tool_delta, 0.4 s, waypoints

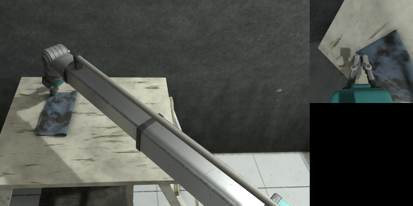R -322 782 897, -23 94 24, 79 33 -51, 4. Camera 1524, 4 67 74, 100 -6 0

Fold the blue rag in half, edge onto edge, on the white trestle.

R500485505500500500513
